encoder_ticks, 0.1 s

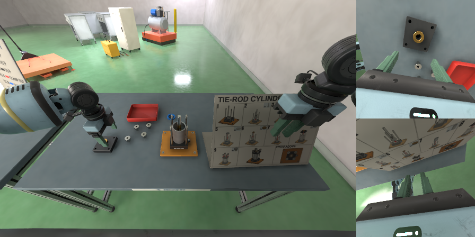R joints 113 64 -68 120 99 -107 -119, 417 -309 220, 0 1 -100, -7 -100 -1, 26. L joints 117 55 -98 101 89 -83 -43, 510 305 78, 0 0 -100, 100 0 0, 86. Torso joints 414. Base. Head 0 45. Camera 191 0 503, 71 0 -71, 0 -100 0
3338,2776,1276,3411,3178,828,691,26,3374,2669,938,3202,3056,1104,1559,86,414,0,0,2048,2051,2561

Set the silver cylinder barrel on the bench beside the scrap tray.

3341,2777,1277,3410,3180,826,691,26,3401,2597,953,3210,3084,1077,1636,75,412,0,0,2048,2051,2560
